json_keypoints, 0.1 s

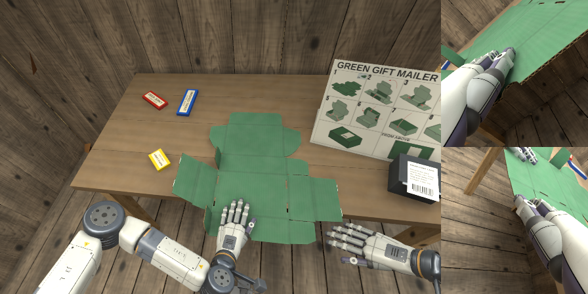R 440 -432 801, 7 13 -99, 39 91 15, 29, tips 55 104 75, 27 143 97, 4 153 102, -18 145 98, -40 123 85. L 479 -91 747, 37 -4 -93, -92 8 -38, 32, tips 55 -104 74, 27 -146 94, 3 -156 98, -18 -148 94, -40 -124 84. Base. Camera 256 -143 1533, 58 18 -80, 16 -98 -10
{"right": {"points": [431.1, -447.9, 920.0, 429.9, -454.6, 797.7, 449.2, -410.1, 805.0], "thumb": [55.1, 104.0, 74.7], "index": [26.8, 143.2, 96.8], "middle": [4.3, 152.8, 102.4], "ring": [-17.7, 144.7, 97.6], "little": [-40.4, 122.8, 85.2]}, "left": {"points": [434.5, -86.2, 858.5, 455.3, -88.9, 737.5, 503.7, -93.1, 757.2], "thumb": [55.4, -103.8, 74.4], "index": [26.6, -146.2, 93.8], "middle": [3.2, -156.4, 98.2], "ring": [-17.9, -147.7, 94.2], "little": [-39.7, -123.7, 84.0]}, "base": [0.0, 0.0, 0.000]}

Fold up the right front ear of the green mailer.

{"right": {"points": [430.3, -450.3, 918.8, 427.6, -456.9, 796.5, 446.3, -412.1, 803.5], "thumb": [55.2, 104.3, 74.9], "index": [26.9, 143.2, 96.7], "middle": [4.3, 153.2, 102.1], "ring": [-17.7, 144.2, 98.0], "little": [-39.6, 122.4, 84.8]}, "left": {"points": [442.5, -87.4, 848.3, 461.9, -89.2, 728.5, 497.1, -92.8, 740.0], "thumb": [55.8, -103.7, 74.4], "index": [28.5, -138.7, 101.4], "middle": [8.2, -142.8, 112.3], "ring": [-17.0, -140.8, 101.6], "little": [-39.7, -120.6, 86.1]}}
